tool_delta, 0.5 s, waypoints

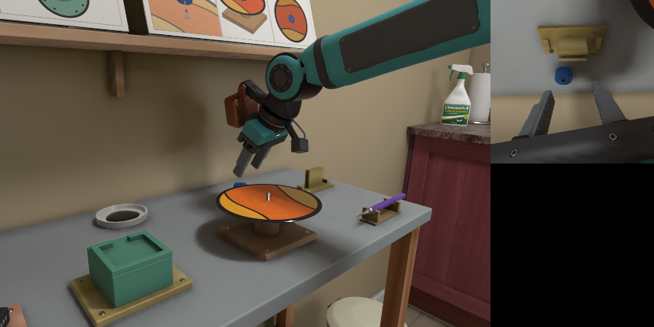R 10 191 719, -36 85 39, -62 10 -78, 52. Camera 265, 1 25 97, 100 -2 0

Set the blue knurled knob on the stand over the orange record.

R497479534491503507500
